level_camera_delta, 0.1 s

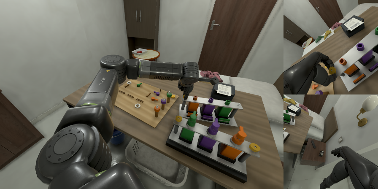R 483 207 -149, 0 100 0, 81 0 59, 96, tips 15 -12 123, 21 106 124, 4 106 125, -13 107 122, -28 104 102. L 235 429 518, -1 100 0, -37 0 -93, 21, tips 16 -28 124, 24 -65 126, 6 -65 125, -10 -40 64, -21 -39 57. Base. Head 54 37. Camera 1398, -2 62 78, 100 3 0

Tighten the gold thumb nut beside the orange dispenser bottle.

R500500500500500500500t500500500 L499500500499551499485t499495499i500505499m500504499r500500497l501499497
